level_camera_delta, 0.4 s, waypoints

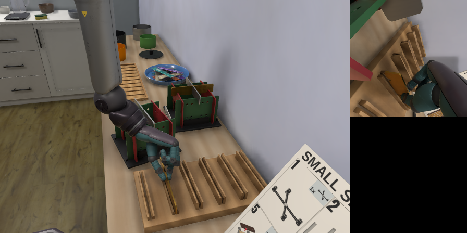R -9 487 480, 15 82 -55, 97 0 26, 0, tips 15 39 124, 17 52 126, 6 44 68, -10 40 60, -21 40 55. Camera 553, 1 54 84, 100 -3 0

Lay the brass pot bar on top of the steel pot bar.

R493414516500484499500t501510497i502489496m500500496r500501496l500501497
